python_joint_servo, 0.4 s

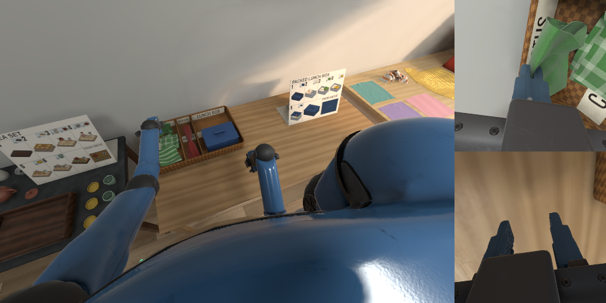R joints 10 -14 131 3 -102 -100, 382 -260 883, 26 0 -96, 96 0 26, 47. L joints -6 40 48 -8 -42 -79, 819 153 897, 73 1 -68, -68 -1 -73, 3. Torso joints 686. Base. Camera 94 -24 1597, 49 -18 -85, -35 -94 0
right.servo_j([0.182, -0.250, 2.285, 0.051, -1.774, -1.740])
right.gripper.move(0.047)
left.servo_j([-0.112, 0.706, 0.829, -0.136, -0.725, -1.385])
left.gripper.move(0.003)
torso.move(0.686)
base.move(0.000, 0.000, 0.000)

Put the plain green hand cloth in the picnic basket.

left.servo_j([-0.114, 0.690, 0.806, -0.152, -0.672, -1.369])
left.gripper.move(0.000)
